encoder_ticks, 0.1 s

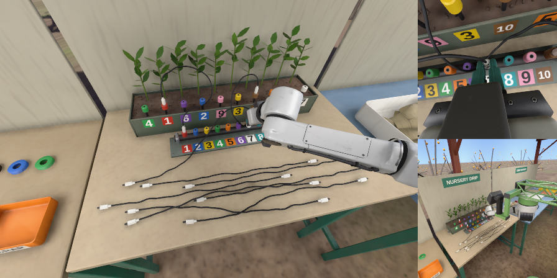R joints 58 69 -104 105 34 -62 61, 949 -75 75, 59 -1 -81, -1 -100 0, 11. Torso joints 459. Base. Head -12 50. Camera 518 179 536, 63 -13 -77, -21 -98 0
2713,2833,865,3247,2439,1338,2746,11,459,0,0,2048,1912,2617

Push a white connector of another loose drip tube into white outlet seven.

2714,2836,870,3254,2444,1331,2745,0,459,0,0,2048,1912,2617
